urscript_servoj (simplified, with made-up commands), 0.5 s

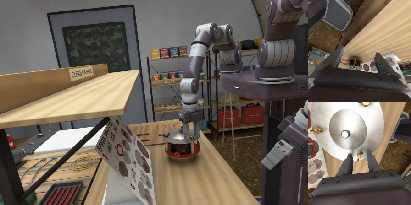R joints -45 48 29 70 -1 33 -65, 385 137 920, 1 0 -100, -94 -35 -1, 42. L joints 74 23 50 86 29 46 -159, 212 437 968, 24 -43 -87, 86 50 -1, 94. Torso joints 823. Base. Camera 554 886 1271, -2 -97 -23, -99 5 -10
right: servoj([-0.7868, 0.8410, 0.5122, 1.2132, -0.0115, 0.5693, -1.1325])
right: rq_move(141)
left: servoj([1.2919, 0.4096, 0.8673, 1.5003, 0.5040, 0.8038, -2.7679])
left: rq_move(0)
set_torso([0.823])
set_base([0.000, 0.000, 0.0000])

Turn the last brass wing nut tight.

right: servoj([-0.7839, 0.8435, 0.5086, 1.2128, -0.0002, 0.5720, -2.3375])
